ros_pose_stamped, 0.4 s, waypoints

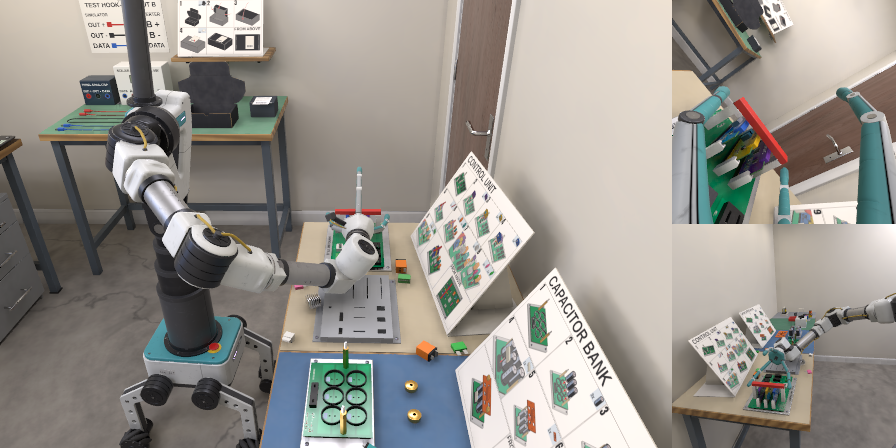R 569 9 122, -6 100 -2, 88 6 47, 175, tips 0 -97 200, 81 47 200, -83 49 199. Base. Camera 651 -1263 799, -10 86 -51, 99 10 -2
pose: {position: {x: 0.5687, y: 0.0094, z: 0.1224}, orientation: {x: -0.346, y: -0.624, z: -0.590, w: 0.378}}
gripper: {position: 0.1749}
thumb: {thumb_x: 0.0000, thumb_y: -0.0967, thumb_z: 0.1995}
index: {index_x: 0.0812, index_y: 0.0473, index_z: 0.2003}
middle: {middle_x: -0.0833, middle_y: 0.0487, middle_z: 0.1994}
base: {forward: 0.0000, left: 0.0000, turn_left: 0.000}

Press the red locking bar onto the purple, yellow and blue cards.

pose: {position: {x: 0.5690, y: 0.0082, z: 0.1483}, orientation: {x: -0.336, y: -0.690, z: -0.558, w: 0.315}}
thumb: {thumb_x: 0.0000, thumb_y: -0.0959, thumb_z: 0.1996}
index: {index_x: 0.0835, index_y: 0.0476, index_z: 0.2000}
middle: {middle_x: -0.0833, middle_y: 0.0486, middle_z: 0.1995}
base: {forward: 0.0000, left: 0.0002, turn_left: 0.000}
